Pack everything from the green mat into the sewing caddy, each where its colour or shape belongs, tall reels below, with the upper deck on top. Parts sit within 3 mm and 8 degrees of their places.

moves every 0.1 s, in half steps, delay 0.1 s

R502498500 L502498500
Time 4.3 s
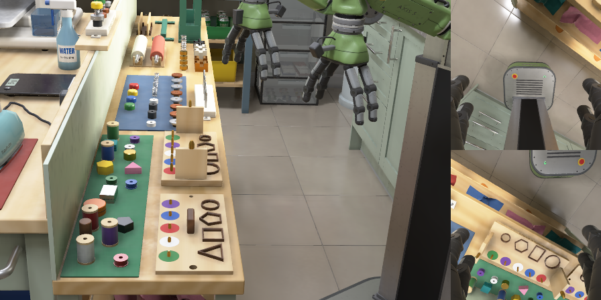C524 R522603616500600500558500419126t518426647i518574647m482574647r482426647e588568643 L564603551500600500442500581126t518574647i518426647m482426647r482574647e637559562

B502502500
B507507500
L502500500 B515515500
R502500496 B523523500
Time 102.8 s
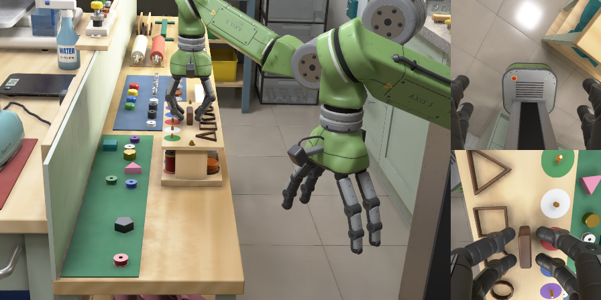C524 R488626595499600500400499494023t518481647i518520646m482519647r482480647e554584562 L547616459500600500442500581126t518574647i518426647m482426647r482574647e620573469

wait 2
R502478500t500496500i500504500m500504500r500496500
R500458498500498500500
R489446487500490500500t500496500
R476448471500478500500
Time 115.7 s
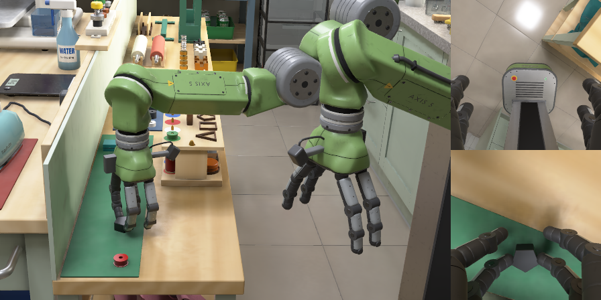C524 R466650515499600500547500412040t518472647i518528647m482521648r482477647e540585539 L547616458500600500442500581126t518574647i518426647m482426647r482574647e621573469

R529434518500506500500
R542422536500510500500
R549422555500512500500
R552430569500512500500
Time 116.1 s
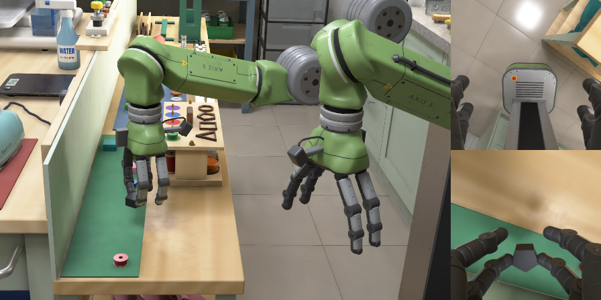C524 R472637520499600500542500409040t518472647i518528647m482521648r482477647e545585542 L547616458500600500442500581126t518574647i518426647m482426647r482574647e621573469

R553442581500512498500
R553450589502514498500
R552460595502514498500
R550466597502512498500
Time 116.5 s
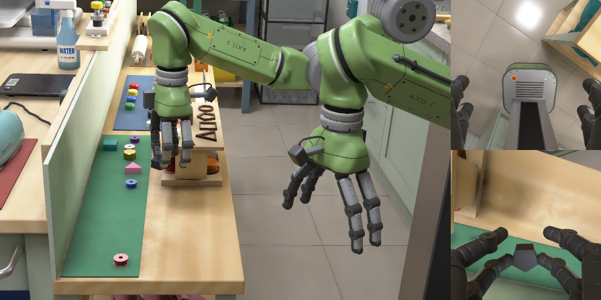C524 R483625537498600499534500406040t518472647i518528647m482521648r482477647e556583548 L547616459500600500442500581126t518574647i518426647m482426647r482574647e620573469

R550472599502512498500
R548476601502512498500
R546480603502512500500e537476510 Le500502500
R542484606500512500500
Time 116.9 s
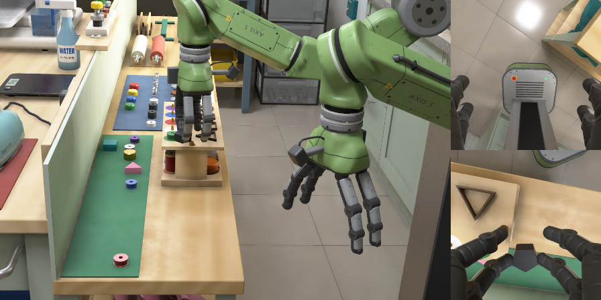C524 R492620557499600499526500403040t518472647i518528647m482521648r482477647e565581552 L547616458500600500442500581126t518574647i518426647m482426647r482574647e620573469

R542490608500514500500
R540494608502514498500
R536496610502512498500
R532502610502512500500
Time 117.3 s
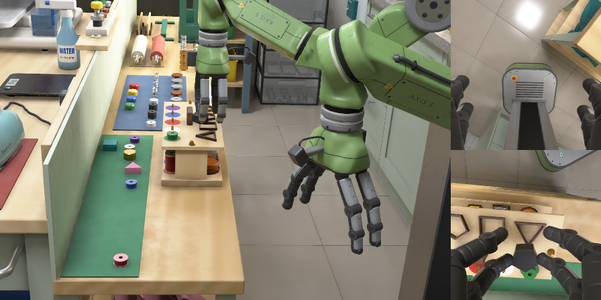C524 R500618578499600499516499401040t518472647i518528647m482521648r482477647e570577553 L547616458500600500442500581126t518574647i518426647m482426647r482574647e620573469

R526508609502512500500
R518514603502512500500
R501518580502510500500
R489522551502506500500
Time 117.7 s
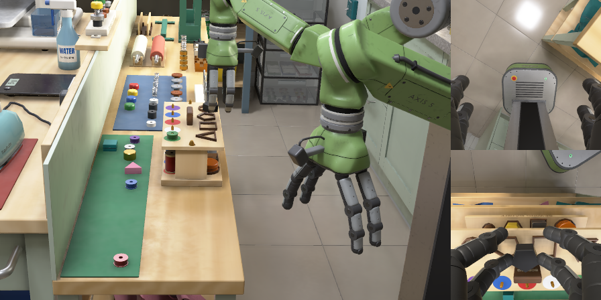C524 R504620599499600499508499400040t518472647i518528647m482521648r482477647e567577556 L547616458500600500442500581126t518574647i518426647m482426647r482574647e620573469

R487516525504504500500
hold
R502498500
hold
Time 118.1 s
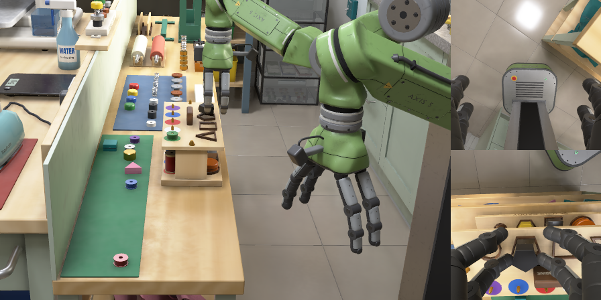C524 R502623604499600500506500400040t518472647i518528647m482521648r482477647e563578560 L547616459500600500442500581126t518574647i518426647m482426647r482574647e620573469

hold
hold
R502504500
R502510498498502502500
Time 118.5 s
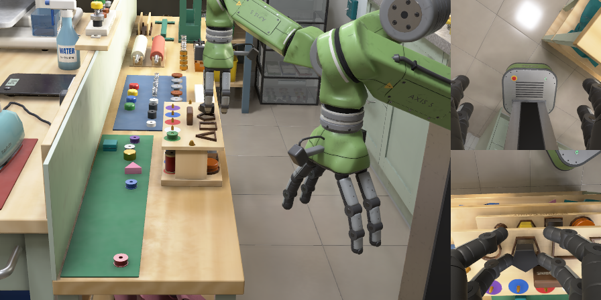C524 R502623604499600500506500400040t518472647i518528647m482521648r482477647e564578559 L547616459500600500442500581126t518574647i518426647m482426647r482574647e620573469

R502514498
R502512500
R502510500
R504508500
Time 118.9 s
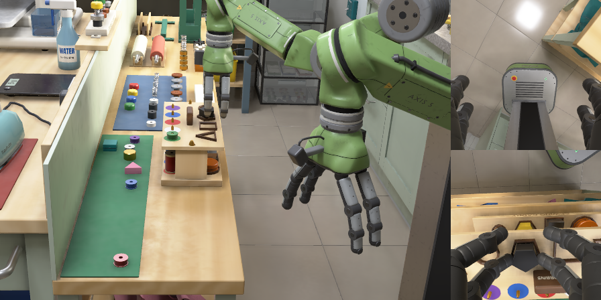C524 R502626604498600499505500400040t518472647i518528647m482521648r482477647e564580559 L547616459500600500442500581126t518574647i518426647m482426647r482574647e620573469

hold
hold
Rm500498498r500504499
Rm500497497r500506498
Rm500506499r500497499
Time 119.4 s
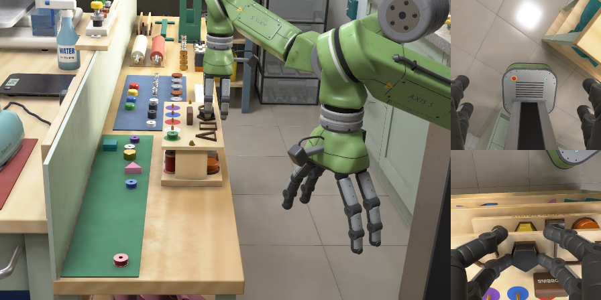C524 R502627604498600499505500400040t518472647i518528647m482521648r482477647e564580559 L547616459500600500442500581126t518574647i518426647m482426647r482574647e620573469

Rm500510500r500493499
Rm500513501r500489500
Rm500506501r500493500
Rm500499500r500499500
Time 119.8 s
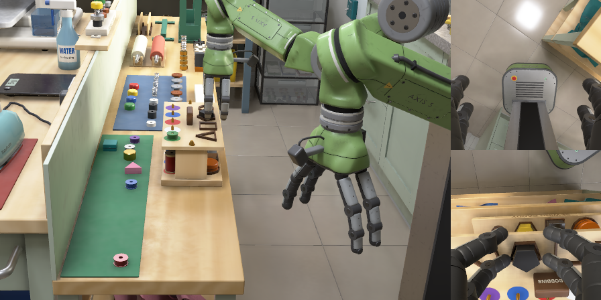C524 R502627604498600499505500400040t518472647i518528647m482530647r482471647e564580559 L547616459500600500442500581126t518574647i518426647m482426647r482574647e620573469

hold
Rr500503500
hold
Rr500501500
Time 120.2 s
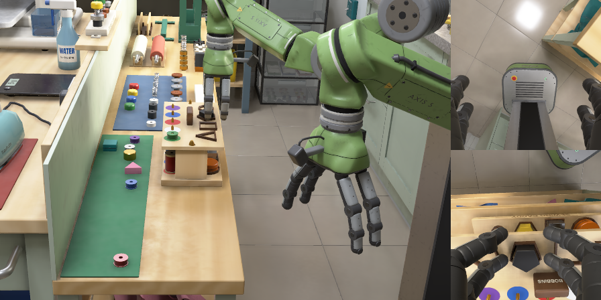C524 R502627604498600499505500400040t518472647i518528647m482530647r482470647e564580559 L547616459500600500442500581126t518574647i518426647m482426647r482574647e620573469

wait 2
R502478498m500498500r500501500
R498458496
R475444485500502500500
R450448469500504498500r500501500
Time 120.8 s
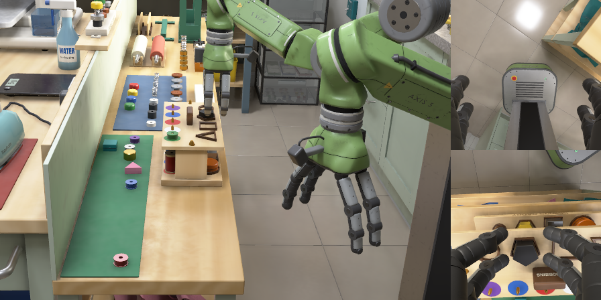C524 R502623604498600500505500400040t518472647i518528647m482529647r482471647e564579559 L547616459500600500442500581126t518574647i518426647m482426647r482574647e620573469

R429460450
R422478432500504500500
R423494422500506500500
R427502418500506500500
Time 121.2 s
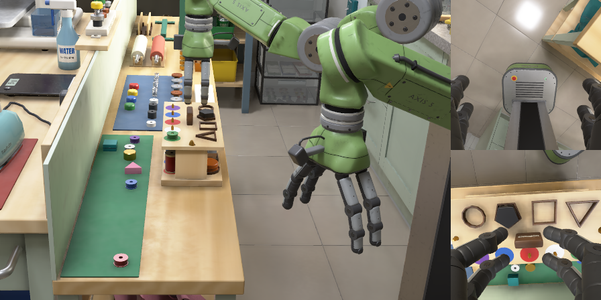C524 R489615594499600500502500400040t518472647i518528647m482528647r482472647e555575561 L547616459500600500442500581126t518574647i518426647m482426647r482574647e620573469

R431510418500506502500
R435518416498506502500
R439530415498506502500
R443542417
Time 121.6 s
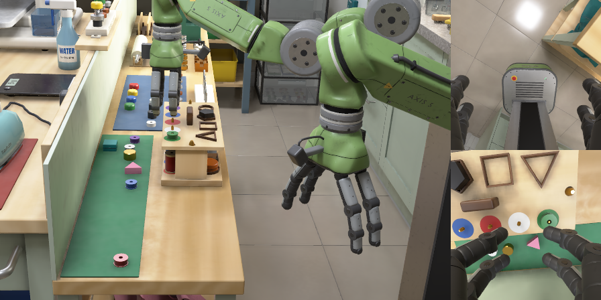C524 R474617578500600500498500400040t518472647i518528647m482528647r482472647e546576559 L547616459500600500442500581126t518574647i518426647m482426647r482574647e620573469

R454558425500504502500
R464572430500506502500
R481586445498506502500
R496590460498506502500
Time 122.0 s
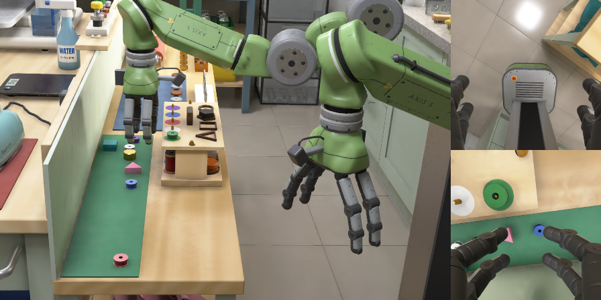C524 R463628562500600501495501400040t518472647i518528647m482528647r482472647e539581554 L547616459500600500442500581126t518574647i518426647m482426647r482574647e620573469

R509582479
R514562491498504502500
R512536499
hold
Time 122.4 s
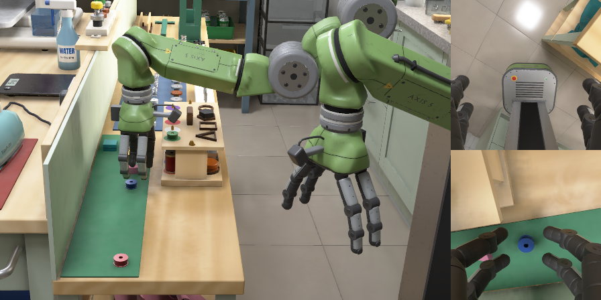C524 R463645556500600500491500400040t518472647i518528647m482528647r482472647e540586553 L547616459500600500442500581126t518574647i518426647m482426647r482574647e621573469

hold
hold
R502506500t500502500i500499500m500498499r500501500
R502512500t500509498i500487497m500486496r500513497
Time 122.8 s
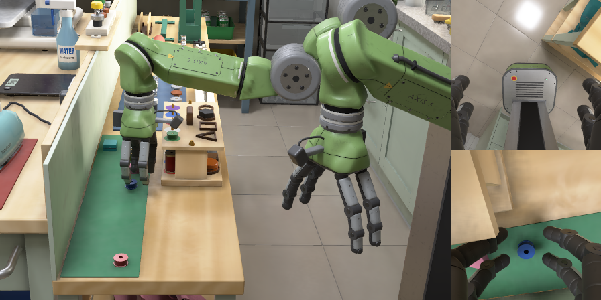C524 R464647556500600499491499400040t518472647i518528647m482528647r482472647e541587553 L547616459500600500442500581126t518574647i518426647m482426647r482574647e620573469

R502516500t500502500i500498500m500497500r500502500
R502516500t500506498i500492498m500492498r500508498
R502514500t500499501i500502501m500504501r500498501
R502510500t500499501m500503501
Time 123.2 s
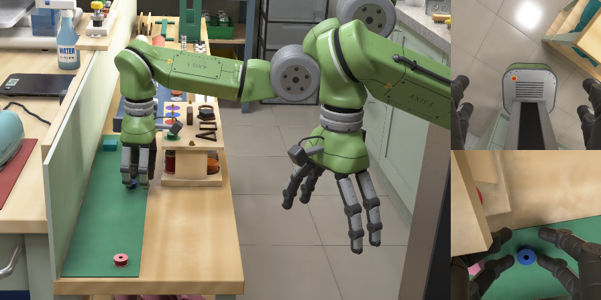C524 R464650556500600499491499400027t518478645i518521645m482520645r482479645e541587553 L547616459500600500442500581126t518574647i518426647m482426647r482574647e620573469

hold
hold
hold
Rm500494500r500507500
hold
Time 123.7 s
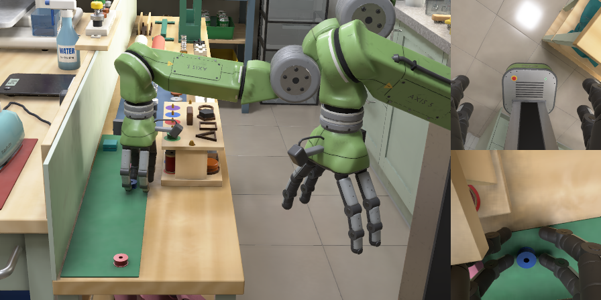C524 R464651556500600499491499400031t518476647i518523646m482523647r482477646e541588553 L547616459500600500442500581126t518574647i518426647m482426647r482574647e620573469

Rm500495500
hold
Rm500497500r500503500
Rm500496499r500505500
Rm500495499r500506500
Rm500494499r500507500
Rm500493498r500507498
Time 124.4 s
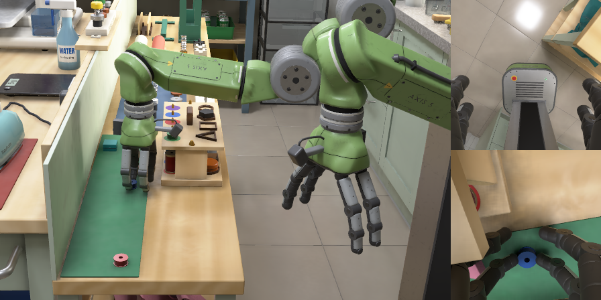C524 R464651556500600499491499400031t518476647i518523646m482519647r482483648e541588553 L547616459500600500442500581126t518574647i518426647m482426647r482574647e620573469

Rm500491497r500507497
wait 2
R498478500500502500500
R494452504500506500500
R487424519500510500500
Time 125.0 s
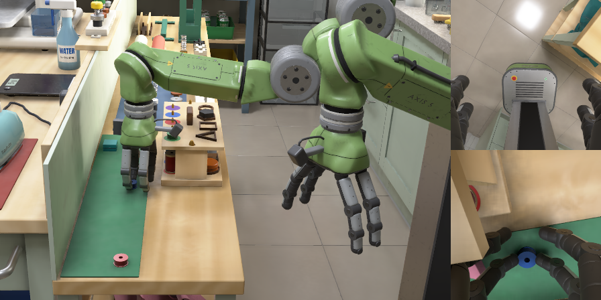C524 R463650556500600499490499400031t518476647i518523646m482519647r482483647e541587553 L547616459500600500442500581126t518574647i518426647m482426647r482574647e620573469

R488408537500514500500
R496408560500516500500
R509420582500516500500
R522438597500516500500
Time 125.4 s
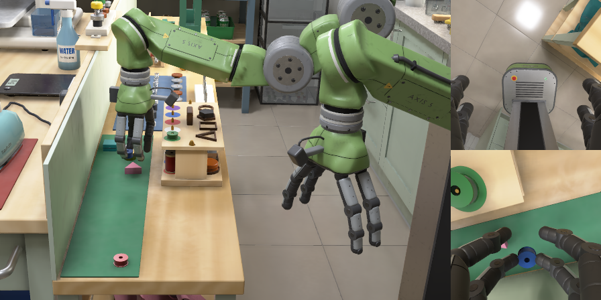C524 R461634563499600499482499402031t518476647i518523646m482518647r482483647e538583555 L547616458500600500442500581126t518574647i518426647m482426647r482574647e620573469

R532452602500518500500
R542466606500518498500
R548476605500518498500
R554488601502516498500
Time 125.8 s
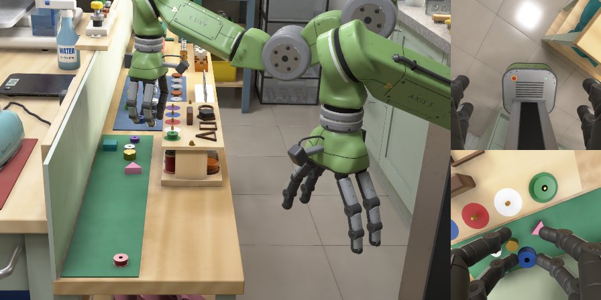C524 R467623584499600499470499405031t518476647i518523646m482518647r482483647e539579562 L547616459500600500442500581126t518574647i518426647m482426647r482574647e620573469

R558494593502516500500
R558502569500512500500
R551504543500510500500
R533504518
